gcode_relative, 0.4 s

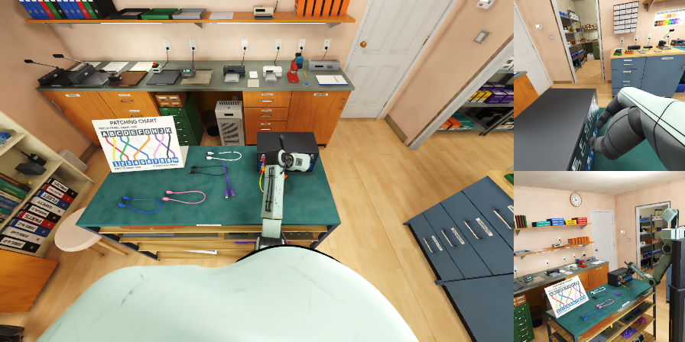R 722 157 1001, 57 28 -77, 38 -92 -5, 8, tips 19 37 149, 21 76 150, 8 52 87, -13 48 79. Base. Head 30 52. Camera 95 38 1676, 53 31 -79, 50 -87 0

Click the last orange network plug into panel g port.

G91 G1 X-3.8 Y-1.2 Z-4.6 A-1.4 B-3.4 C1.3 S7.9
M100 (middle) 0.3 0.9 1.8
